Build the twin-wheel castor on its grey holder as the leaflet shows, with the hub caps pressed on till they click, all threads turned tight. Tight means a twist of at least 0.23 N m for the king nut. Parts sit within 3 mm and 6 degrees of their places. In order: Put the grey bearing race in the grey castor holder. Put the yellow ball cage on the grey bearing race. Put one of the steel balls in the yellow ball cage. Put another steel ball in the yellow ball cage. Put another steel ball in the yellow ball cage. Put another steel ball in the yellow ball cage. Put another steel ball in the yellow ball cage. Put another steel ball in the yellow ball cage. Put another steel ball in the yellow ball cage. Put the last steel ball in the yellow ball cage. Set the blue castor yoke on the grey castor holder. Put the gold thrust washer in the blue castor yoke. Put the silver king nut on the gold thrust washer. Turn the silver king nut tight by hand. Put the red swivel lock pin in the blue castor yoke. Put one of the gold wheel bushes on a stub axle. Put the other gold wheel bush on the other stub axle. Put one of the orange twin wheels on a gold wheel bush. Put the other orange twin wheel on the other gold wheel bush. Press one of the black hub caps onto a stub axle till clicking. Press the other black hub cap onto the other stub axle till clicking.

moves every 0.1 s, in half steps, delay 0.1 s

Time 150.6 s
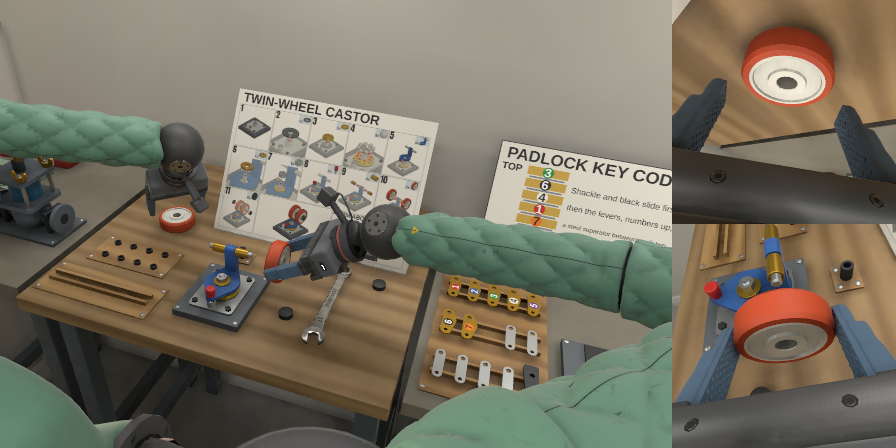C534 R482644441417550524528500596074e620583347 L423653495476587544411500454087e326574416

R495496496 L499498498
hold
hold
hold
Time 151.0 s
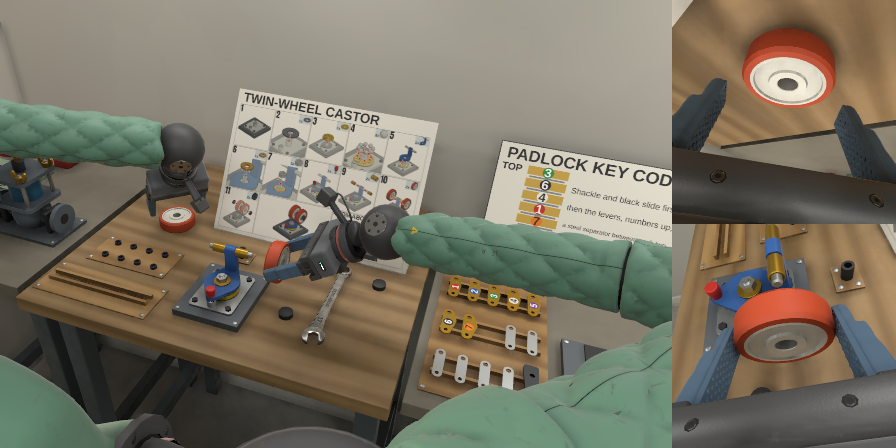C534 R482644441417551524528500596074e620583347 L423654495477587544411500453087e326575416

R476496506 L499516498
R454494510500502500500 L499532498
R447494512 L497540497e515526506
R457494511 L498528499e517518507
R467496507 L501514498
